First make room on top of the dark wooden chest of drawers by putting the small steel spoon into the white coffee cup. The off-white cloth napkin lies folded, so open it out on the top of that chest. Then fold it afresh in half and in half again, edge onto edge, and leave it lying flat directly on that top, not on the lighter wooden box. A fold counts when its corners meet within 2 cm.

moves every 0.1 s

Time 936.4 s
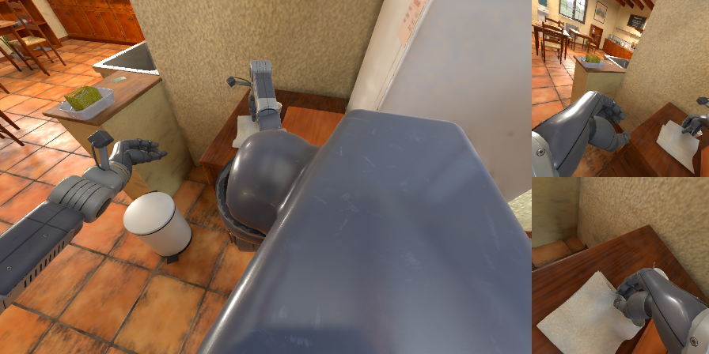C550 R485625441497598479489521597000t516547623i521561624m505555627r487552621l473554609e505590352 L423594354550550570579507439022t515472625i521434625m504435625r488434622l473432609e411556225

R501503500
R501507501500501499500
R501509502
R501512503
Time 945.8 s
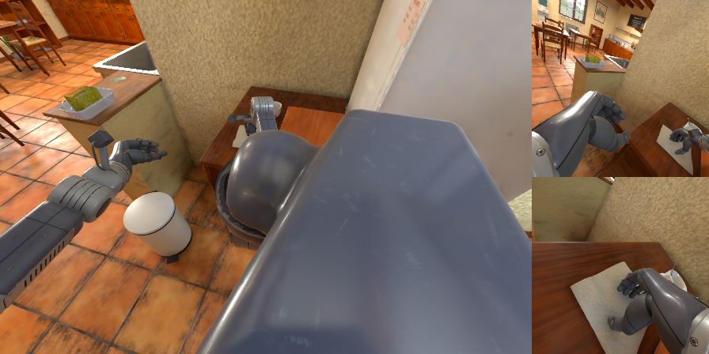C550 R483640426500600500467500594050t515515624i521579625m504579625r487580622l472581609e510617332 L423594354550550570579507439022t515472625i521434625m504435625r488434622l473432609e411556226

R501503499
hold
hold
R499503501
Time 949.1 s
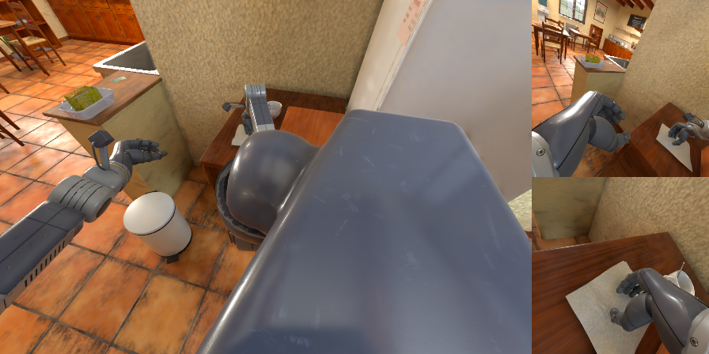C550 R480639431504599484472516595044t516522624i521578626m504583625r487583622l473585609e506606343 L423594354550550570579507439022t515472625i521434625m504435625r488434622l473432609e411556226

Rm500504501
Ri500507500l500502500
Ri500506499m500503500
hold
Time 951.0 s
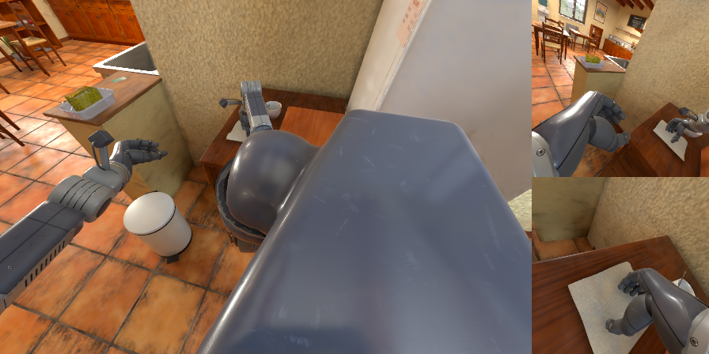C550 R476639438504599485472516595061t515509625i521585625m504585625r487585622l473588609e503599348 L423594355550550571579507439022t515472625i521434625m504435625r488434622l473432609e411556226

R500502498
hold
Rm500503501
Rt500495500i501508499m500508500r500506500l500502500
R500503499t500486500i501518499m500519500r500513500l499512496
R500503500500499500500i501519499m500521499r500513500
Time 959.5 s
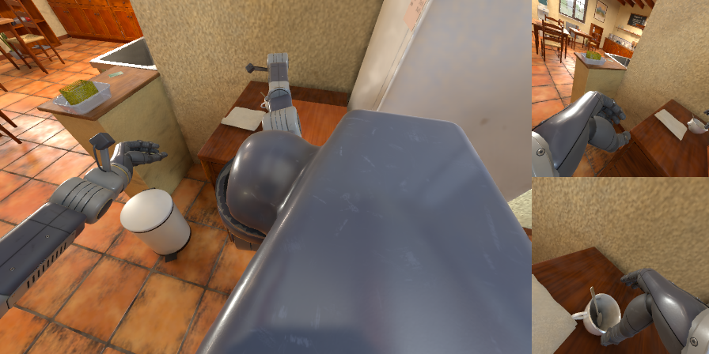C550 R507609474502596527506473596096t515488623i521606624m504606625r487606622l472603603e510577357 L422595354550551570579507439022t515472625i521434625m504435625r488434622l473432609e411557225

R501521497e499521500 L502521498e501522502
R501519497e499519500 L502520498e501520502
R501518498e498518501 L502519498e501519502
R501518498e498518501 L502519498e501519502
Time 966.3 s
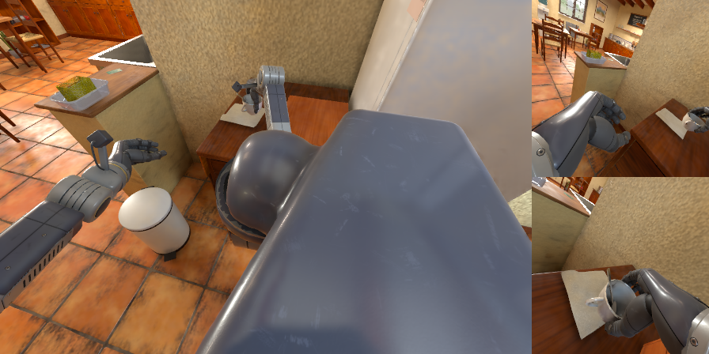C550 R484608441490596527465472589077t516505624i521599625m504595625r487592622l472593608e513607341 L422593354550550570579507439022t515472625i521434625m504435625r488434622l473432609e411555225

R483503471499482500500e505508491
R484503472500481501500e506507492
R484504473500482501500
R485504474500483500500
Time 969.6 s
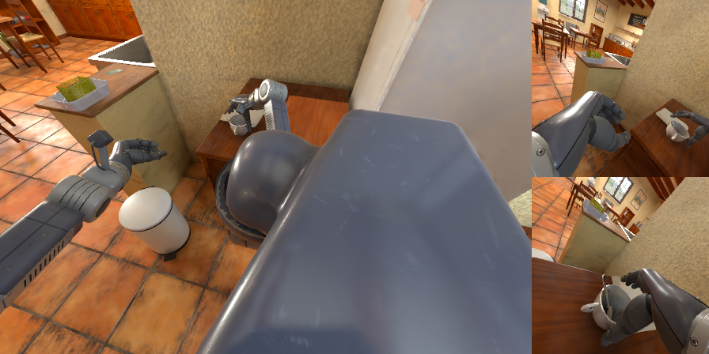C550 R472614424481596520433472568096t515487623i521606624m504607626r487607622l472602604e514614334 L422594354550550570579507439022t515472625i521434625m504435625r488434622l473432609e411555226

R501466498
R501460498e505480517
R503458497499502500500e506479517
R507461494498505499500
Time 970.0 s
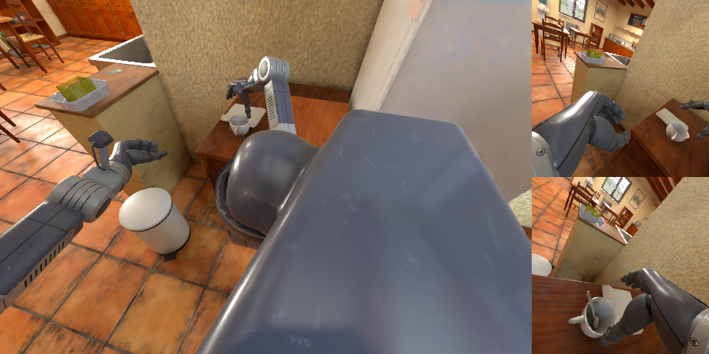C550 R473598423481596520434473570096t515487623i521606624m504607626r487607622l472601604e516607340 L422594354550550570579507439022t515472625i521434625m504435625r488434622l473432609e411556226

R509466490496509497500
R511471488494513496500
R511476488494513496500
R510481490495511496500
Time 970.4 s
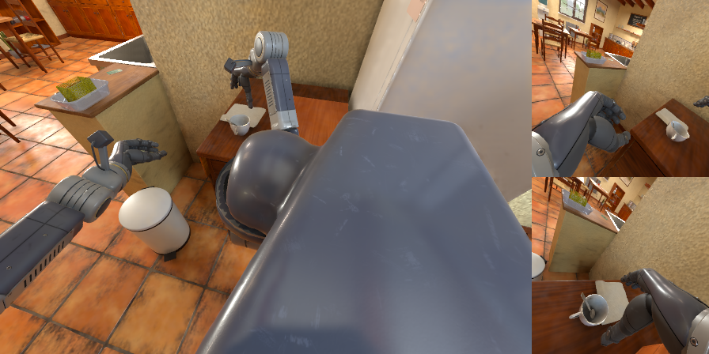C550 R478586419490598514446482583096t515487623i521606624m504607626r487607622l472601604e517600345 L422594354550550570579507439022t515472625i521434625m504435625r488434622l473432609e411556226

R508487492496507497500
R505492495498504498500
R503496497499502499500
hold
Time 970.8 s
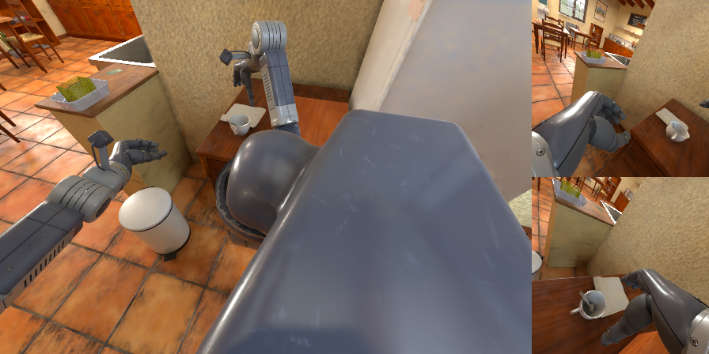C550 R479584417493599512451486586096t515487623i521606624m504607626r487607622l472601604e518597347 L422594354550550570579507439022t515472625i521434625m504435625r488434622l473432609e411556226

hold
R498500501500501500500t500509502i500496502m500496500r500496500l500495502
R496501504499502500500t500517502i500488502m500488500r500488500l500489505
R492503508499503499500i500488501l500488504
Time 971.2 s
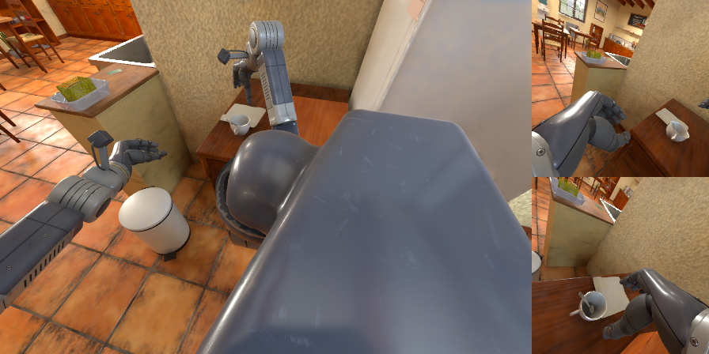C550 R478584419494599511453488587083t515499625i521596627m504599626r487599622l473592608e517596348 L422594354550550570579507439022t515472625i521434625m504435625r488434622l473432609e411556226

R488505512498505498500t500511500i500492500m500489500r500489500l500487502
R485507515497507497500t500509499i500496498m500488500r500489500l500489500
R484507518497507496500t500510500i500494499m500488500r500489500
R483507519498507497500t500511500i500491500m500488500r500489500l499492499
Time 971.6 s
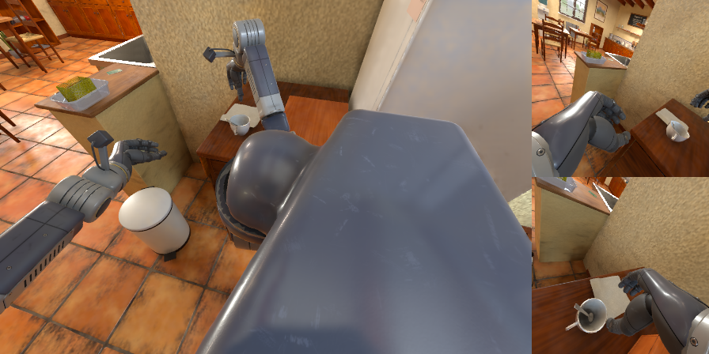C550 R471588427499600506461494592059t515512625i521588626m504584626r487585622l473579609e512592351 L422594354550550570579507439022t515472625i521434625m504435625r488434622l473432609e411556226

R482508518497508497500t500511500i500489500m500488500r500489500l500495500
R482508518497508497500t500509500i500489500m500488500r500488500l500495500e484483509
R483507518498508497500t500507500i500489500m500494500r500493500l500497500
R483508518497508497500t500503500i500495500m500495500r500494500l500498500
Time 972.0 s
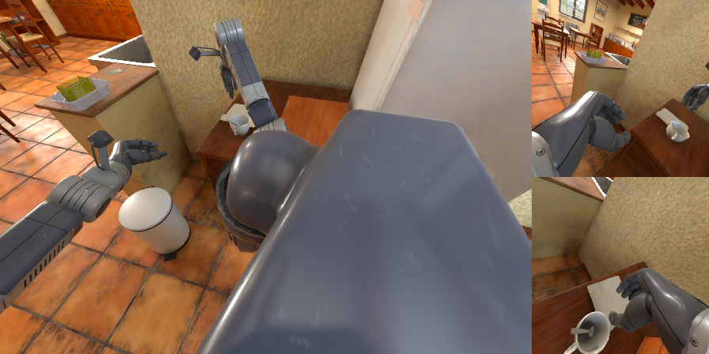C550 R464592435505600501473500596036t515522625i521574626m504572626r487573622l472572609e504585355 L422594354550550570579507439022t515472625i521434625m504435625r488434622l473432609e411556226

R483510517497507497500t500503500i500494500
R485515514497507496500t500503499i500497499m500497499
R487519511496506496500t500501500i500496500m500499500
R489522508495505497500
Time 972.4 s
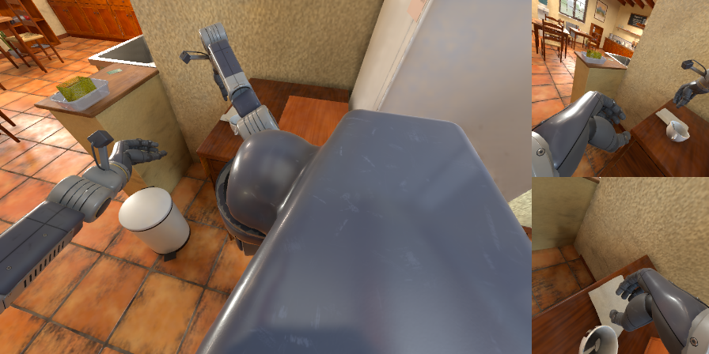C550 R457599441510599493482508598030t515525624i521570626m504569625r487570622l472572609e495578357 L423594354550550570579507439022t515472625i521434625m504435625r488434622l473432609e411556225

R491523506495505497500
R492524504496504497500
R493525502497503498500
R496525500498502499500
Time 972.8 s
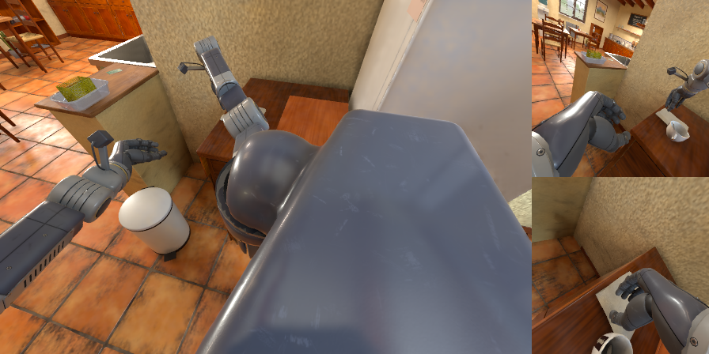C550 R454609443513598487488515598030t515524625i521569626m504570626r487570622l472572609e487573357 L423594354550550570579507439022t515472625i521434625m504435625r488434622l473432609e411556225

R499525499
R501524498
R502521497
R501517497501500500500
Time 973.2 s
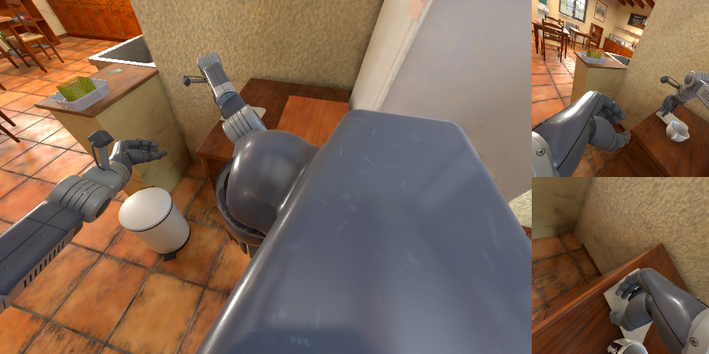C550 R453621443513598486489516598030t515524625i521569626m504570626r487570622l472572609e486577356 L423594354550550570579507439022t515472625i521434625m504435625r488434622l473432609e411556225

R501515497
R501512496
R501508497
R501505497
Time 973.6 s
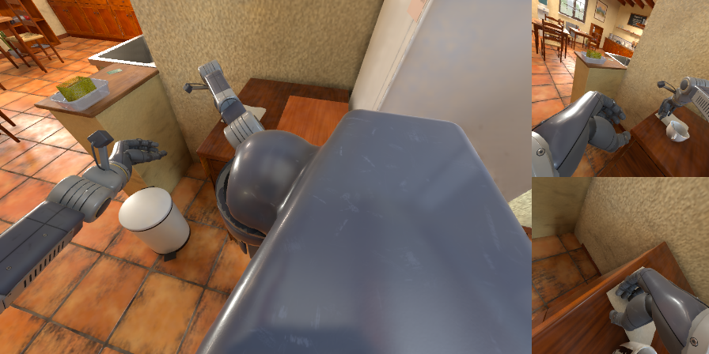C550 R453626443513598487489515598030t515524625i521569626m504569625r487570622l472572609e486581355 L423594354550550570579507439022t515472625i521434625m504435625r488434622l473432609e411556226

R501504497
hold
R501503497i501501500
hold
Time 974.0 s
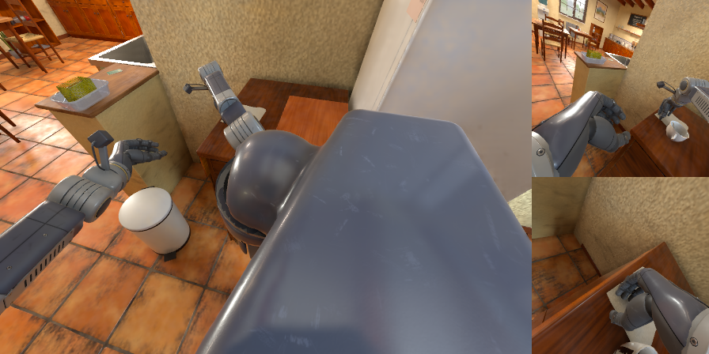C550 R453626443513598487489514598029t515524625i521568625m504569625r487570622l472572609e486581355 L423594355550550570579507439022t515472625i521434625m504435625r488434622l473432609e411556226

hold
Ri501502500
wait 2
R502501496498500500500m499501500
R502498495
R502490496498500499500
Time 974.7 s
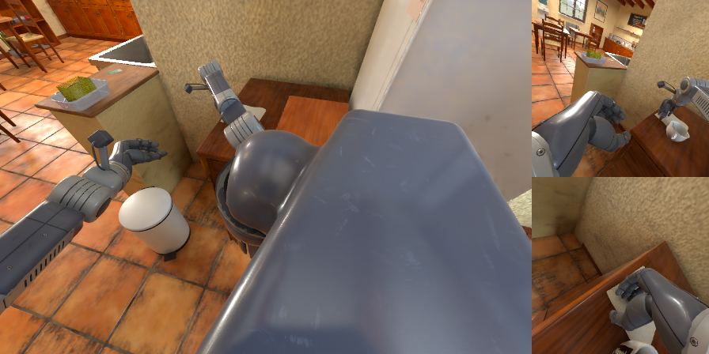C550 R453626443514598486489516598030t515524625i521569625m504570625r487570622l472572609e487581355 L423594354550550570579507439022t515472625i521434625m504435625r488434622l473432609e411556226

R502479497i500502500
R502466497500500500500
R505459496501499501500i499499500m501500500
R509455493504497503500e517496505
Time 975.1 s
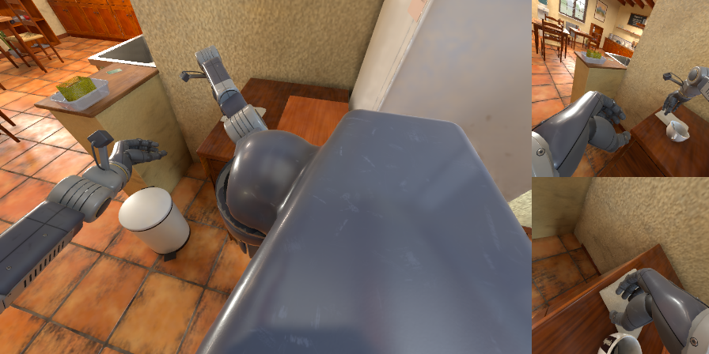C550 R454613442514598486488516598031t515524625i521571625m504570625r487570622l472572609e488576356 L423594354550550570579507439022t515472625i521434625m504435625r488434622l473432609e411556225

R513453490506495504500e523504503
R516454487506494504500e522506501
R518456484506494505500e522506500
R521463476505492505500
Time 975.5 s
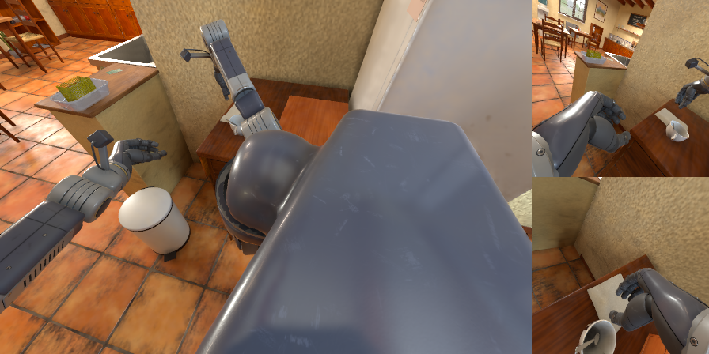C550 R459596438509599495481507598030t515524625i521569625m504570625r487570622l472572609e498580356 L423594354550550570579507439022t515472625i521434625m504435625r488434622l473432609e411555225

R525471468505490505500
R528477464505489505500
R528479463504489505500
R524482467503490505500
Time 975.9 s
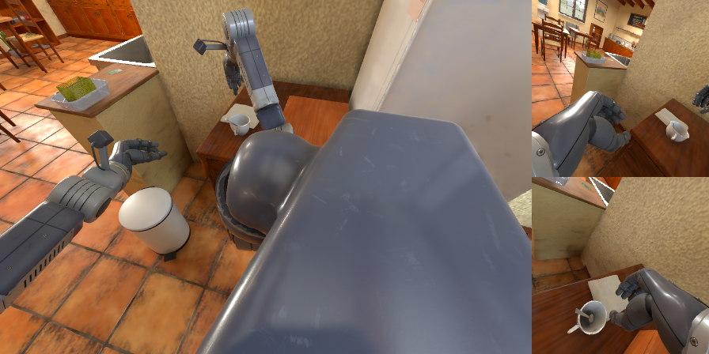C550 R471583424501600505464495593030t515524625i521569625m504570625r487570622l472572609e510589353 L423594354550550570579507439022t515472625i521434625m504435625r488434622l473432609e411556226

R520486473503492504500
R514490481502494502500
R508494488500496501500
R504497494
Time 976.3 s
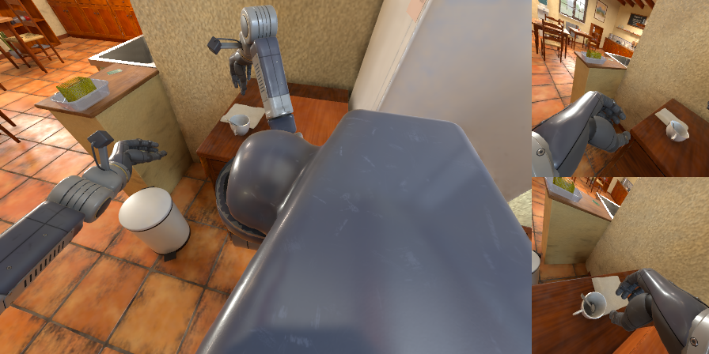C550 R477578415496600509456491589030t515524625i521569625m504570625r487570622l472572609e515592350 L422594354550550570579507439022t515472625i521434625m504435625r488434622l473432609e411556226

hold
hold
hold
hold
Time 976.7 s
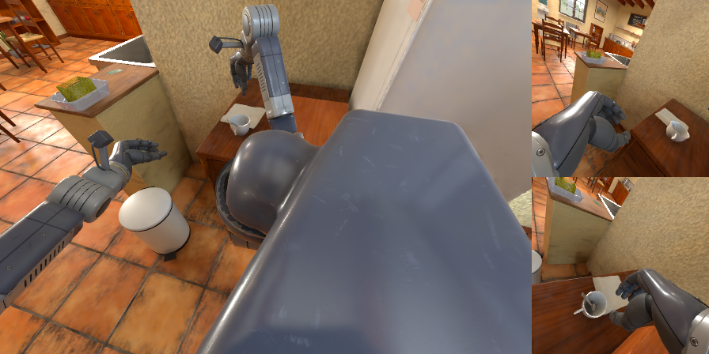C550 R477578415496600508456491589030t515524625i521569625m504570625r487570622l472572609e515592350 L422594354550550570579507439022t515472625i521434625m504435625r488434622l473432609e411556226

hold
hold
hold
hold
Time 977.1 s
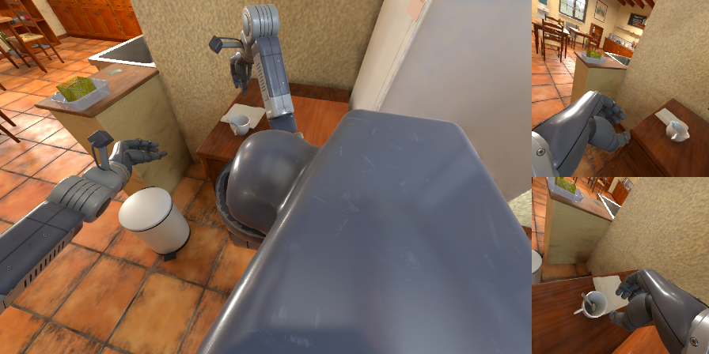C550 R477578415496600508456491589030t515524625i521569625m504570625r487570622l472572609e515592350 L422594354550550570579507439022t515472625i521434625m504435625r488434622l473432609e411556226

hold
hold
hold
hold
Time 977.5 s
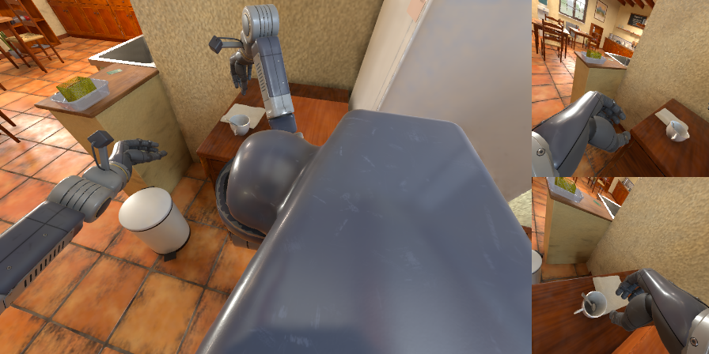C550 R477578415496600508456491589030t515524625i521569625m504570625r487570622l472572609e515592350 L422594354550550570579507439022t515472625i521434625m504435625r488434622l473432609e411556226

done
